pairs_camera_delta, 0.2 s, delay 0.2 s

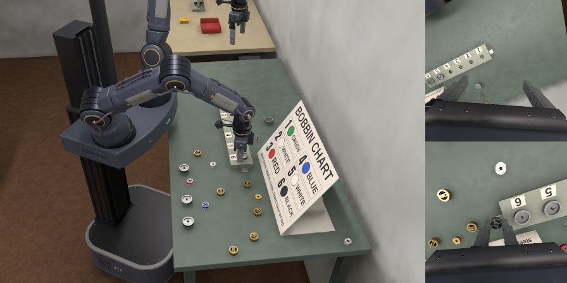R 107 58 1592, -1 76 64, 13 -64 76, 23. L 109 -462 1802, -1 76 65, 41 -59 70, 110. Base. Camera 1155, 0 -76 -65

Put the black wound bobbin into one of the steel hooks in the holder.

R: position x=+16 y=-41 z=+48 rotation rx=+0.4 ry=-2.4 rz=-2.4 grip=-22 | L: position x=+0 y=+0 z=+0 rotation rx=+0.0 ry=+0.0 rz=-0.1 | base forward=+0 left=+0 turn_left=+0.0
